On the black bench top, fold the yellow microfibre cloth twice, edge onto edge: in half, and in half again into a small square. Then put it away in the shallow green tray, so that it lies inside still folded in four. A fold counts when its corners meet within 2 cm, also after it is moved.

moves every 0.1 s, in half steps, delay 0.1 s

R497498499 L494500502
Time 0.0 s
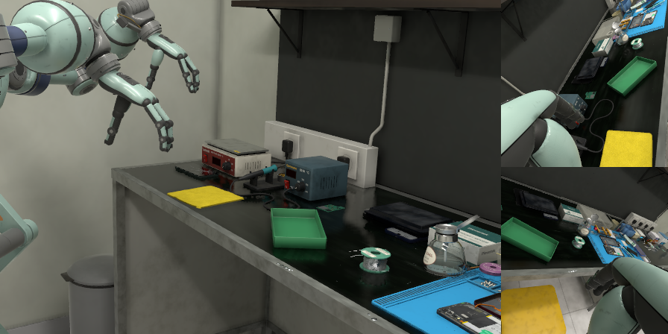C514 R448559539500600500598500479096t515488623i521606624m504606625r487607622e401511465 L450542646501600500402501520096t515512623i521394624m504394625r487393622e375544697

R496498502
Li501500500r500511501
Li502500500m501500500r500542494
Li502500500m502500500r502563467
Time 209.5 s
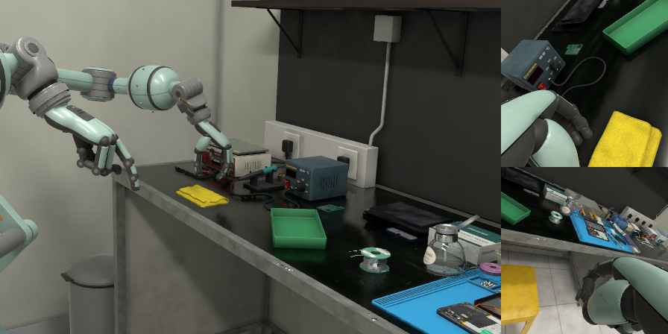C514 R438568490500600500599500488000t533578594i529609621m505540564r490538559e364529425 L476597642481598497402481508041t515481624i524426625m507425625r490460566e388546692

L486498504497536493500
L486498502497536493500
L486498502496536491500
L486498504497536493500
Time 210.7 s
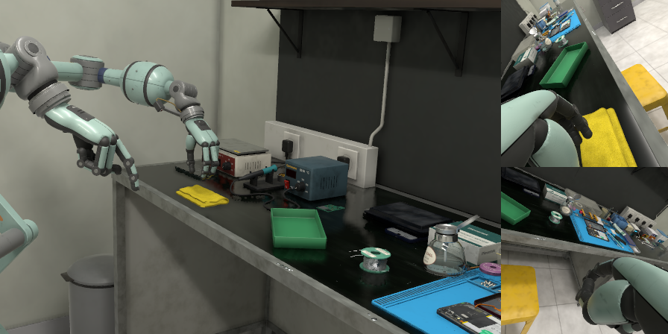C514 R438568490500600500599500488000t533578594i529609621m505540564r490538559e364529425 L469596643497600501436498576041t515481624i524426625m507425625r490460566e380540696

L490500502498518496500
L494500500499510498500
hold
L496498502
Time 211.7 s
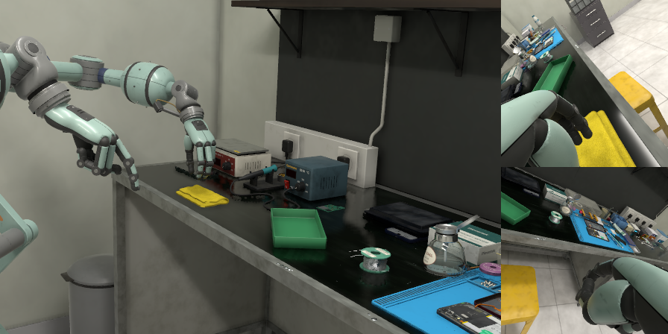C514 R438568490500600500599500488000t533578594i529609621m505540564r490538559e364529425 L469597643500600500445500584041t515481624i524426625m507425625r490460566e381541696

L506526489
L507530486
L505530485500502500500
L504526488
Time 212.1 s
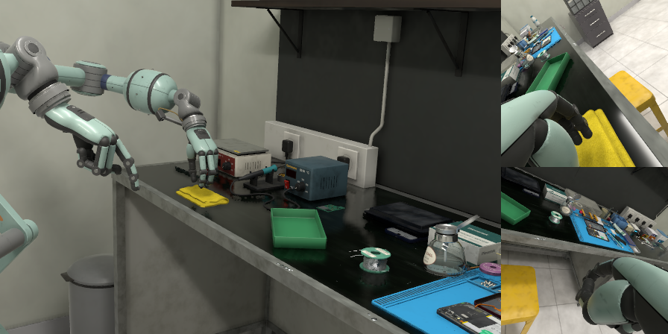C514 R438568490500600500599500488000t533578594i529609621m505540564r490538559e364529425 L471603640500600500446500584041t515481624i524426625m507425625r490460566e384545694

L502524490
L503518492
L503514492
L502510495
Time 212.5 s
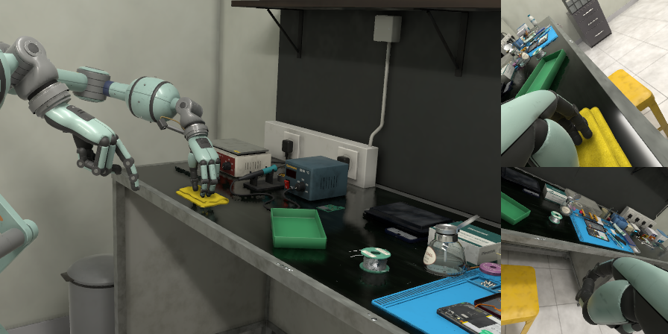C514 R438568490500600500599500488000t533578594i529609621m505540564r490538559e364529425 L472608638500600500446500584041t515481624i524426625m507425625r490460566e385549693

L498506496
hold
L496502502i500499500
hold
Lt500499500
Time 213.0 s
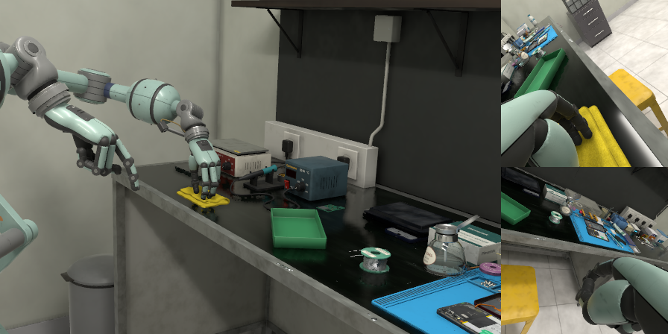C514 R438568490500600500599500488000t533578594i529609621m505540564r490538559e364529425 L472609637500600500446500584040t515481624i524426625m506426625r490460566e386549692

Lt500498500i500501500m500501500
L498502501t500495500i500504500m500504500
L498504501t500495500
L496504502t500495500i500504500m500504500
Lt500495500i500504500m500504500
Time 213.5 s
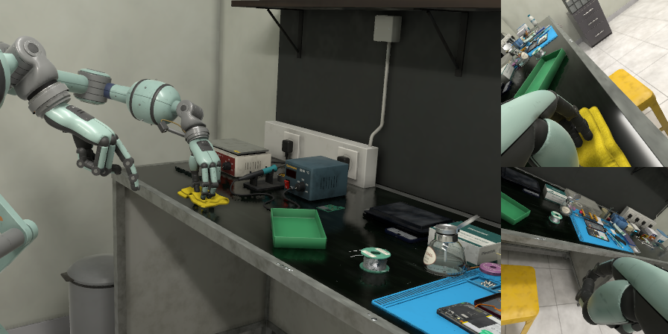C514 R438568490500600500599500488000t533578594i529609621m505540564r490538559e364529425 L473609637500600500446501584032t515476624i524430625m506430625r490460566e386550692

Li500504500m500504500
Lt500495500i500504500m500504500
Lt500495500i500504501m500504501
Lt500495500i500504501m500504501
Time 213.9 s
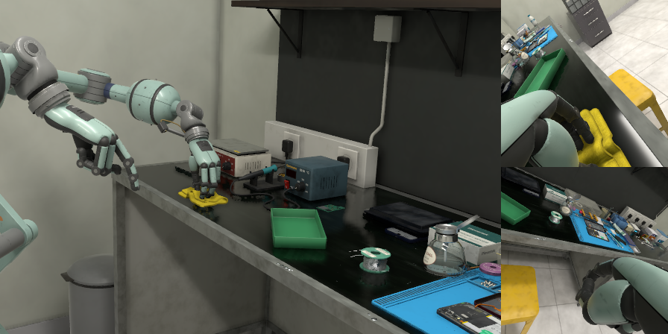C514 R438568490500600500599500488000t533578594i529609621m505540564r490538559e364529425 L473609637500600500446500584022t515471625i524435625m506435625r490460566e386549692

Lt500495500i500505500m500504500
Lt500495500i500507500m500505500
Lt500495500i500507500m500505500
Lt500495500i500507500m500505500
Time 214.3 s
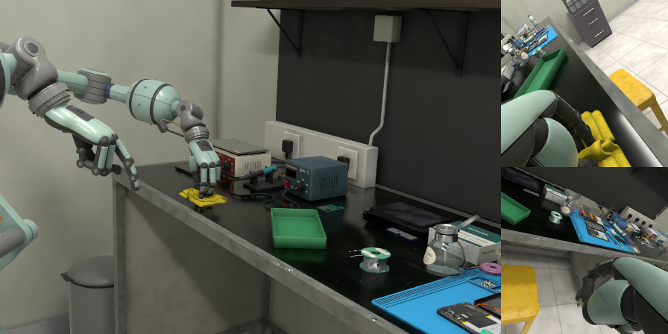C514 R438568490500600500599500488000t533578594i529609621m505540564r490538559e364529425 L473609637500600499446501584012t515467625i524441626m507440625r490460566e386549692

Lt500494499i500508499m500505500
Lt500493499i500508499m500506500
Lt500497499i499508498m500506499
Li499503499m499507499
